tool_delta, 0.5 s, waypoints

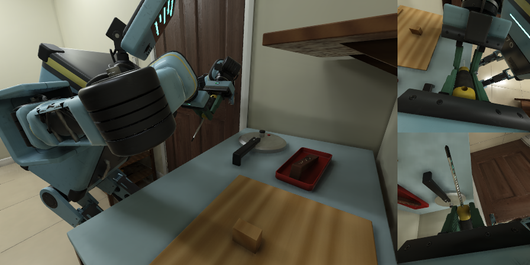R 21 164 652, 44 72 54, -77 -1 64, 27. L 33 143 665, -46 70 -54, -76 0 65, 33. Base. Camera 349, -1 33 94, 100 3 0

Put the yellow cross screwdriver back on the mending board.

R500499500501500500474 L500500500500500500524 B500500500
